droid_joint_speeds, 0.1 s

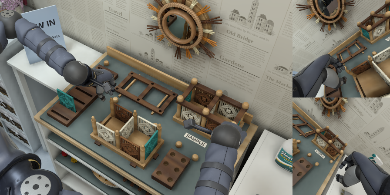R joints 83 75 -78 97 84 -58 8, 568 -397 1017, 1 0 -100, 96 26 1, 9, tips 15 30 124, 15 64 125, 6 44 74, -10 40 66, -21 39 59. L joints 89 26 -95 116 50 -93 103, 501 41 969, 2 -2 -100, -98 -19 -1, 20, tips 15 -29 125, 24 -64 126, 6 -64 125, -10 -40 66, -22 -39 57. Torso joints 691. Base. Camera -23 -618 1931, 48 43 -76, 68 -74 1

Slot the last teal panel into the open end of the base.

[0.00, 0.00, 0.00, 0.01, -0.01, 0.00, 0.01, 0.90, 0.000, 0.000, 0.000, 0.000, 0.000, 0.000, 0.000, 0.000, 0.000, 0.000, 0.000, 0.000, 0.000, 0.000, 0.000, 0.00, 0.72, -0.07, 0.68, -0.10, 0.03, -0.02, 0.79, 0.000, 0.000, 0.000, 0.000, 0.000, 0.000, 0.000, 0.000, 0.000, 0.000, 0.000, 0.000, 0.000, 0.000, 0.000, 0.000, 0.000, 0.000, 0.00]
